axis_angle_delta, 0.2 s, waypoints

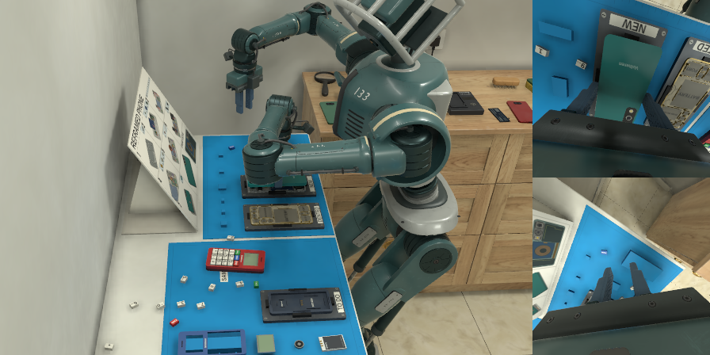R 367 -337 130, 0 0 -100, -71 -71 0, 30. L 290 -99 48, 1 0 -100, -2 100 0, 78. Base. Camera 465 1321 1032, -8 -82 -57, -100 8 3

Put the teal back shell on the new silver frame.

right position: 0.0 0.0 0.0
left position: 0.1 -0.5 -0.3; rotation: -0.90 -0.39 -0.20 0.5; gripper: 7.6
